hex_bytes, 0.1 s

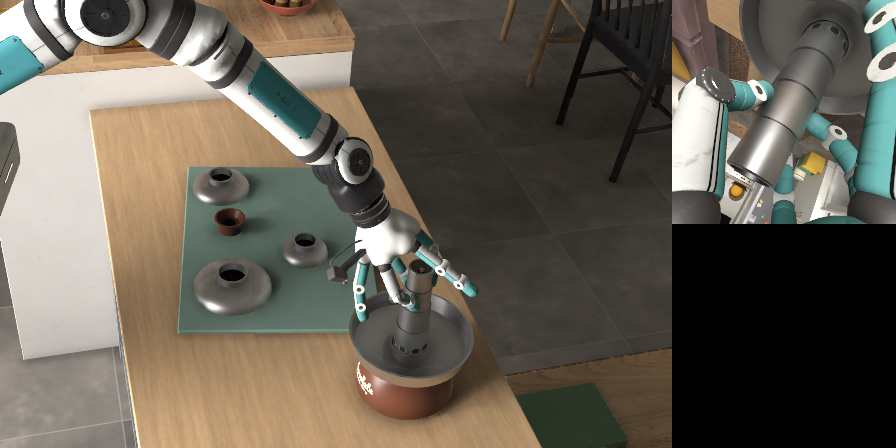R 193 1046 1123, 52 84 -14, 26 0 96, 38, tips 0 -27 146, 89 -29 145, 16 22 146, -16 21 145, -100 -33 140. Base. Camera 2039, 4 63 77, 100 -6 0

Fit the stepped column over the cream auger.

800800800800800800D9D8007A684080080080085286F8597B386684D81A80D80D800800800
